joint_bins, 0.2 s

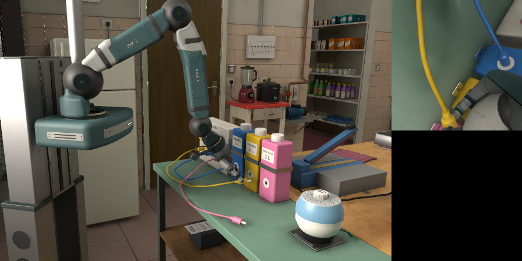R joints -27 49 124 -33 -89, 521 193 67, 72 -31 -62, 0 89 -45, 4, tips 16 33 124, 16 60 125, 6 45 63. Torso joints 787. Base. Camera 605 -914 488, -21 95 -22, 98 22 1

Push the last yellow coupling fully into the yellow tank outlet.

118 124 130 140 98 0 128 128 128 128 128 128 128 128 128 128 128 128 128
